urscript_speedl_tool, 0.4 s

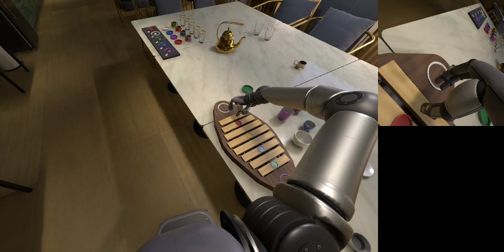R 233 579 497, 1 100 -4, -52 4 85, 36, tips 14 16 105, 18 66 106, 3 65 106, -8 34 55. Base. Head -15 55. Camera 675, 0 82 57, 100 0 0

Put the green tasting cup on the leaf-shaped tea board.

speedl(in_tool([0.000, 0.001, -0.002, -0.04, 0.00, -0.01]), a=5)
rq_move(152)
set_thumb([0.001, 0.003, -0.001])
set_index([0.000, 0.000, 0.000])
set_middle([0.000, 0.003, -0.003])
set_ring([0.000, 0.000, 0.000])
set_base([0.000, 0.000, 0.000])
set_head([0.00, 0.00])
